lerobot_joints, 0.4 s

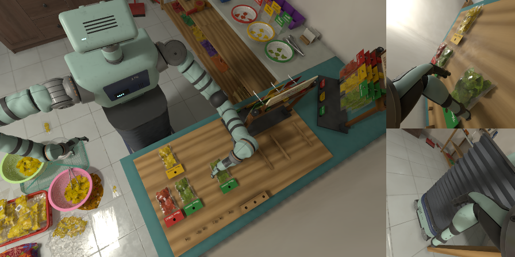R joints -20 99 -47 123 -75 35 38, 63 -379 695, 1 0 -100, -50 87 -1, 81, tips 13 -10 103, 18 89 104, 3 90 105. L joints 52 34 -13 72 -141 108 71, 589 203 841, 17 0 -99, 4 100 0, 81, tips 13 13 102, 18 -88 105, 3 -92 104. Torso joints 203. Base. Camera 663 -43 1749, -33 24 -91, 51 86 4
{"right_j1.pos": -19.9, "right_j2.pos": 99.1, "right_j3.pos": -47.0, "right_j4.pos": 123.2, "right_j5.pos": -75.0, "right_j6.pos": 34.9, "right_j7.pos": 38.1, "right_grip.pos": 100, "right_thumb_x.pos": 12.6, "right_thumb_y.pos": -10.3, "right_thumb_z.pos": 103.3, "right_index_x.pos": 17.8, "right_index_y.pos": 89.0, "right_index_z.pos": 104.3, "right_middle_x.pos": 3.4, "right_middle_y.pos": 89.6, "right_middle_z.pos": 105.3, "left_j1.pos": 52.1, "left_j2.pos": 33.7, "left_j3.pos": -12.7, "left_j4.pos": 72.4, "left_j5.pos": -141.1, "left_j6.pos": 107.6, "left_j7.pos": 71.3, "left_grip.pos": 100, "left_thumb_x.pos": 12.6, "left_thumb_y.pos": 12.6, "left_thumb_z.pos": 102.5, "left_index_x.pos": 17.5, "left_index_y.pos": -88.1, "left_index_z.pos": 104.5, "left_middle_x.pos": 3.4, "left_middle_y.pos": -91.8, "left_middle_z.pos": 104.2, "t1.pos": 203.2, "forward.pos": 0.0, "left.pos": 0.0, "turn_left.pos": 0.0}

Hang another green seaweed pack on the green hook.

{"right_j1.pos": -19.9, "right_j2.pos": 99.2, "right_j3.pos": -47.0, "right_j4.pos": 123.2, "right_j5.pos": -75.0, "right_j6.pos": 34.9, "right_j7.pos": 38.1, "right_grip.pos": 100, "right_thumb_x.pos": 12.6, "right_thumb_y.pos": -10.3, "right_thumb_z.pos": 103.3, "right_index_x.pos": 17.8, "right_index_y.pos": 89.0, "right_index_z.pos": 104.3, "right_middle_x.pos": 3.4, "right_middle_y.pos": 89.6, "right_middle_z.pos": 105.3, "left_j1.pos": 50.5, "left_j2.pos": 32.0, "left_j3.pos": -13.1, "left_j4.pos": 68.9, "left_j5.pos": -140.7, "left_j6.pos": 103.7, "left_j7.pos": 69.2, "left_grip.pos": 100, "left_thumb_x.pos": 12.6, "left_thumb_y.pos": 6.5, "left_thumb_z.pos": 104.5, "left_index_x.pos": 17.5, "left_index_y.pos": -84.7, "left_index_z.pos": 105.7, "left_middle_x.pos": 3.4, "left_middle_y.pos": -90.4, "left_middle_z.pos": 104.7, "t1.pos": 203.2, "forward.pos": 0.0, "left.pos": 0.0, "turn_left.pos": 0.0}
